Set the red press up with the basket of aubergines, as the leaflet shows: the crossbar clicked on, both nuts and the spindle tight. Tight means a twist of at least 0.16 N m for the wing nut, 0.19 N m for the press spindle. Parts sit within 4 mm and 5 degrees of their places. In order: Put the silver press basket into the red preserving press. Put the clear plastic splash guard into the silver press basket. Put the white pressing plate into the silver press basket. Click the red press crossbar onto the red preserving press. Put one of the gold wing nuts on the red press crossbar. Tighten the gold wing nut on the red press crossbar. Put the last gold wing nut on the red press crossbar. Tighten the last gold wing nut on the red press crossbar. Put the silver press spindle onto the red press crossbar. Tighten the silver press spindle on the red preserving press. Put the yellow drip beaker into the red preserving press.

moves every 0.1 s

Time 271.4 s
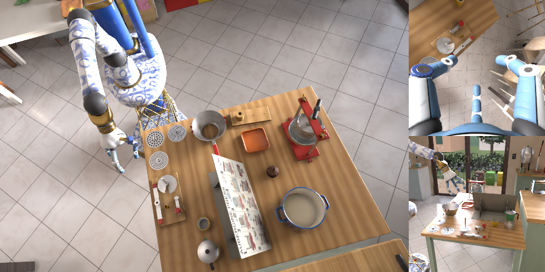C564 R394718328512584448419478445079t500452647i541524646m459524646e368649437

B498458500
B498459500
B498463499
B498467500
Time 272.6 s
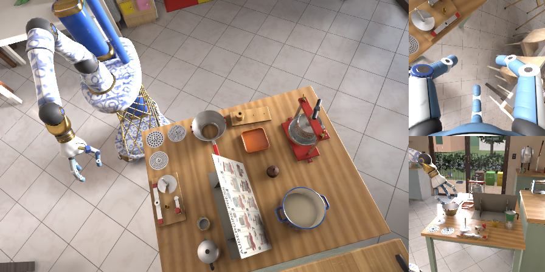C564 R360718321512584448419478446079t500452647i541524646m459524646e334649431

B501497501
B504495506
B509489515
B515482525
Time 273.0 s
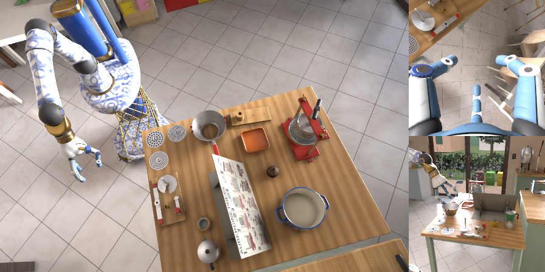C564 R361718320513584448420478444079t500452647i541524646m459524646e333649429

B521475534
B526469543
B531464552
B536459558
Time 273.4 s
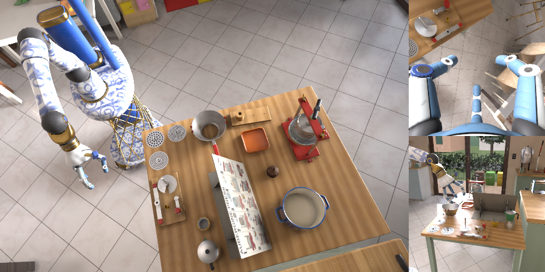C564 R369718313518584450426478436079t500452647i541524646m459524646e329649417

B540455564
B543451570
B545450572
B547448575
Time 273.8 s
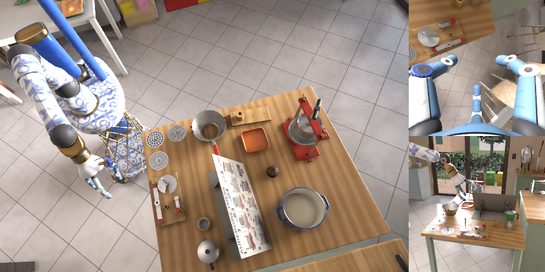C564 R388718303529584455442478421079t500452647i541524646m459524646e327649397

B548447576
B548447576
B546449574
B544451570
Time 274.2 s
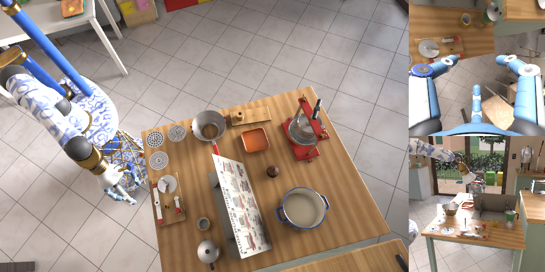C564 R408718297537584461459478412079t500452647i541524646m459524646e329649375

B541454566
B538457561
B533462554
B528467546
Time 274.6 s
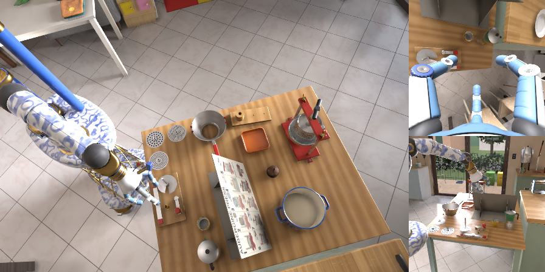C564 R429719295544585470478478405079t500452647i541524646m459524646e335649357

B523472539
B518478530
B512486520
B506493511
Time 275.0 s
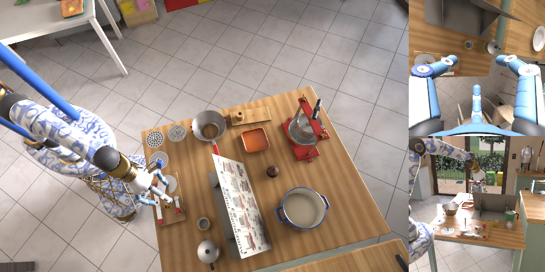C564 R438718296547585474487478403079t500452647i541524646m459524646e339649349

hold
hold
hold
hold
